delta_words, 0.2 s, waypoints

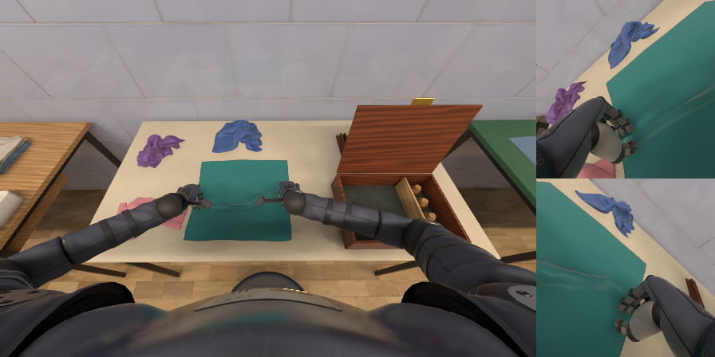R 60 692 345, 0 100 1, -4 -1 100, 13, tips 15 27 124, 21 54 126, 4 55 125, -12 53 122, -28 90 109. L -274 692 332, 0 100 1, 3 2 -100, 13, tips 15 -27 124, 21 -54 125, 4 -55 125, -12 -53 122, -28 -90 109. Base. Head 0 57. Camera 707, 0 84 54, 100 0 0

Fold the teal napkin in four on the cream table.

R down 1 away 1 tipaway 0 close 10t500505500i500493499m500495500r500495500l500500500 L down 1 away 1 close 8t500496500i500505500m500505500r500506499l500500500 B500500500
